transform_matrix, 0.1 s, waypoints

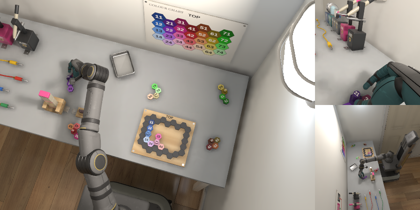R 569 342 834, -31 44 -84, 82 57 0, 14, tips 13 21 104, 13 58 105, 6 36 62. Base. Camera 133 -147 2144, 29 8 -95, 26 -96 0
matrix: -0.477 0.824 -0.307 0.569 0.696 0.567 0.441 0.342 0.537 -0.003 -0.844 0.834; gripper: 0.014; thumb: 0.013 0.021 0.104; index: 0.013 0.058 0.105; middle: 0.006 0.036 0.062
base: 0.000 0.000 0.000

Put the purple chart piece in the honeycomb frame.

matrix: -0.477 0.824 -0.306 0.565 0.697 0.567 0.440 0.351 0.536 -0.003 -0.844 0.822; gripper: 0.007; thumb: 0.013 0.025 0.104; index: 0.013 0.054 0.105; middle: 0.005 0.036 0.063
